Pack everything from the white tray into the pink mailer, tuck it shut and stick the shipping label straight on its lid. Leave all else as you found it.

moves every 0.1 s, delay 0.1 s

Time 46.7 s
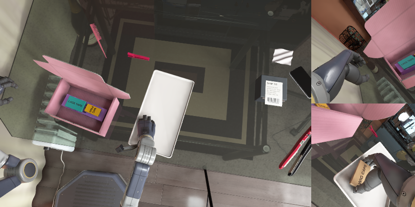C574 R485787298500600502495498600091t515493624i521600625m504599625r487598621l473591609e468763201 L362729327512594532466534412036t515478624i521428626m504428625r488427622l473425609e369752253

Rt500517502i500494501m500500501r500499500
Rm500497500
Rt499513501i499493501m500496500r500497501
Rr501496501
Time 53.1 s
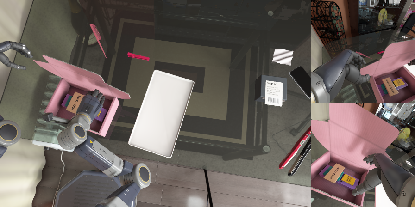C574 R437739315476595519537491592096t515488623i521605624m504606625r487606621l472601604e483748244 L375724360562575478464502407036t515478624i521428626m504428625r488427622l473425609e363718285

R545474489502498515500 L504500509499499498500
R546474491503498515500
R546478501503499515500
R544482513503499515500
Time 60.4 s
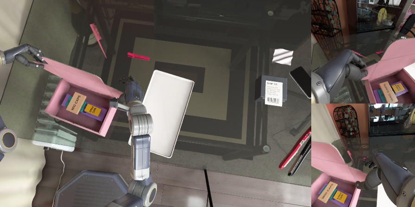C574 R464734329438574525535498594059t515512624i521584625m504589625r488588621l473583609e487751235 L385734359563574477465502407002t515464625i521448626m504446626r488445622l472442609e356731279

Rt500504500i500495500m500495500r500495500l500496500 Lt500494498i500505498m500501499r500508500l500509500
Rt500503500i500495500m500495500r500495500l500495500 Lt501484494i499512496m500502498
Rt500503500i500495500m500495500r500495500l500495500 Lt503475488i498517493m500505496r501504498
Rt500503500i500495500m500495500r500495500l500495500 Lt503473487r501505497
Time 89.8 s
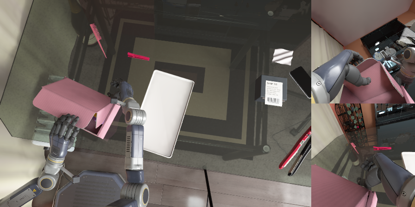C574 R449776346427564524531500595034t515522624i521572625m504571626r488572621l473574610e480756231 L424734296539533586487594470056t515489625i521419626m504418625r487417621l473415609e334761206

L495492489483500508500
L496491491483500508500
L499488496483500508500
L501484500482500508500
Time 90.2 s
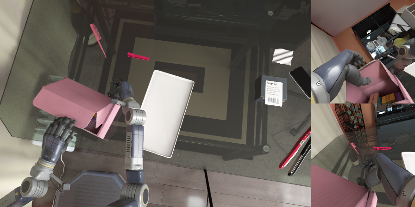C574 R449776346427564524531500595034t515522624i521572625m504571626r488572621l473574610e480756231 L422731292533558574477581447056t515489625i521418626m504418625r487417621l473415609e340763210

L503481503482500508500
L504480505483501508500
L505482509483501508500e562488546
L506484512482500508500
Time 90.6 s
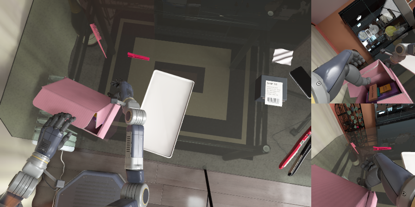C574 R449776346427564524531500595034t515522624i521572625m504571626r488572621l473574610e480756231 L423723293526579556468562428056t515489625i521418626m504418625r487417621l473415609e364762229

L507486515482500508500
L507487518484500508500
L506489516486500506500
L504492512489500504500
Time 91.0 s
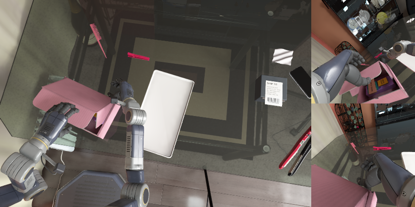C574 R449776346427564524531500595034t515522624i521572625m504571626r488572621l473574610e480756231 L426718300515593534461537416056t515489625i521418626m504418625r487417621l473415609e385750246

L502495506494500502500
hold
hold
hold
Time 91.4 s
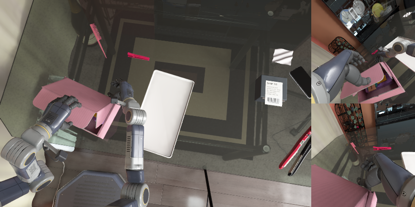C574 R449776346427564524531500595034t515522624i521572625m504571626r488572621l473574610e480756231 L427716302512596526460529413056t515489625i521418626m504418625r487417621l473415609e388746249

L501507506499500501500
L504514512497501502500
L505519516496501502500
L505522514496501501500
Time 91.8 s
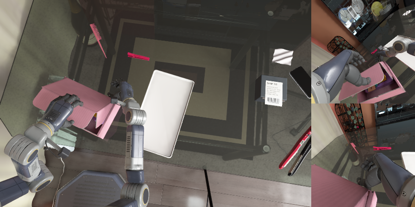C574 R449776346427564524531500595034t515522624i521572625m504571626r488572621l473574610e480756231 L429721306510597523459525412056t515489625i521418626m504418625r487417621l473415609e387747249

L501523503497501501500
L496523493
L494524490500500500500t500500499
L495524492
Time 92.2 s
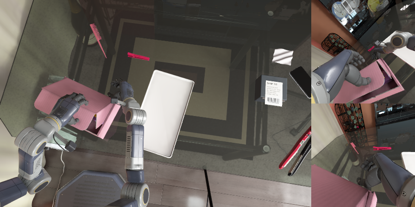C574 R449776346427564524531500595034t515522624i521572625m504571626r488572621l473574610e480756231 L429731306509598519458521412056t515489625i521418626m504418625r487417621l473415609e381752244

L498523497500500500500t499499499
L501521502
L502520506t499498500
L503518508501500499500
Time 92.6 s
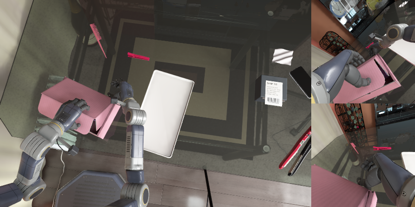C574 R449776346427564524531500595034t515522624i521572625m504571626r488572621l473574610e480756231 L429741306509598519458521412058t515491624i521418626m504418625r487417621l473415609e376756239

L503515509502500499500t499496501
L503512509503500499500
L502508506t500493501
L500503503t500492500
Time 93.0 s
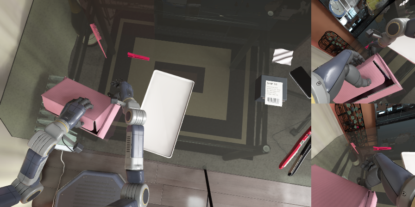C574 R449776346427564524531500595034t515522624i521572625m504571626r488572621l473574610e480755231 L431747309510597521458523412060t515493624i521418626m504418625r487417621l473415609e374757238

L499500501501500499500t500492500
L499500501t500492500
hold
Rt499500500 Lt500492500
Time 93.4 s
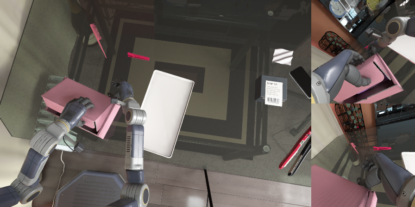C574 R449776346427564524531500595034t515522624i521572625m504571626r488572621l473574610e480755231 L431747310510597521458524413058t515491625i521418626m504418625r487417621l473415609e373758237

Lt500492499
hold
hold
L499502499497500501500t499493500
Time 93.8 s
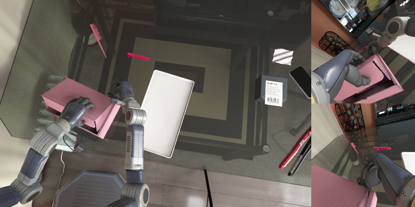C574 R449776346427564523531500595033t515523624i521572625m504571626r488572621l473574610e480755231 L431747310510597521458524412055t515488624i521418626m504418625r487417621l473415609e373758237

L499506498495500503500
L498509496500500501500
L497512494506500497500t500495500
Rt500499500 L496514493509500495500t500495500
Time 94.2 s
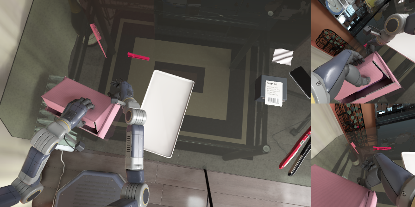C574 R449776346427564523531500595034t515523624i521572625m504571626r488572621l473574610e480755231 L430750308509598520457522412055t515487624i521418625m504417625r487417621l473415609e371759235

L496515493510500495500
L496515493510500496500t500496500
Rt501499500 L496514493509500496500
L497509495501500499500m499501500
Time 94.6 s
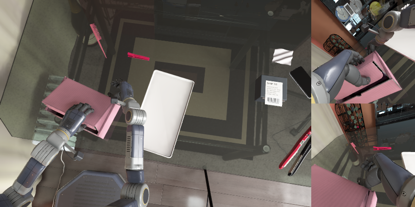C574 R449776346427564523531500595034t514523624i521572625m504571626r488572621l473574610e480755231 L429756306516593534459537416056t515488624i521417625m504416625r487417621l473415609e359763224

L498505497493500503500
L499503499487500506500m500504500
L498504499484500508500t501495500i500502500m500502500r500504500l500503500
L498505499484500508500t501492499i500504500m500503500
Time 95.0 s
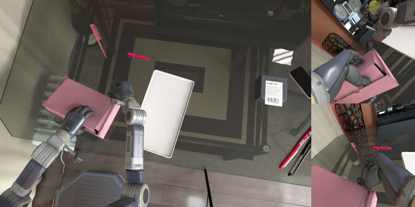C574 R449776346427564523531500595034t515522624i521572625m504571626r488572621l473574610e480755231 L428757304512597523458526413058t515489625i521416626m504415625r487417621l473415609e365761230

Rt500499500 L499508498484500508500
L498509498486500507500t500492499i500504500m500504500r500502500l500502501
L498510498488500505500t500492500i500505500
L498511498490499504500t500494500i500503500
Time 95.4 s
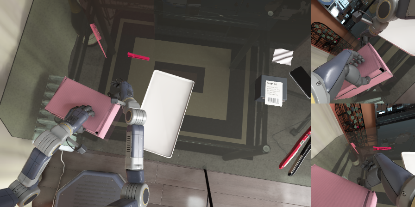C574 R449776346427564524531500595034t515522624i521572625m504571626r488572621l473574610e480755231 L428760303502600504456504410055t515486624i521417626m504414625r487421621l473419609e372758236

L499510498493500503500t500497500r500502500l500502500
L499506498496500502500t500503500r500496500l500498500
Lt500508500i500500499m500500501l500495500
Lm500499500
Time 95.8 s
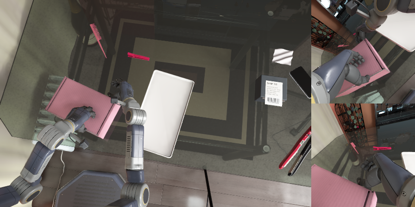C574 R449776346427564523531500595035t515522624i521572625m504571626r488572621l473574610e480756231 L428763303498600496457496410050t515483624i521417626m504418625r487420622l473419610e373758238

hold
R500498500t500496500i500504500m500504500r500504500l500504500 L499500498t500495500i500504500m500504500r500504500l500503500
R503491502t500494500i500505500m500505500r500505500l500505500 L499492498t500487500i500512501m500512500r500512500l500510500
R507482504 L499482499i500512501r500512500l500510500
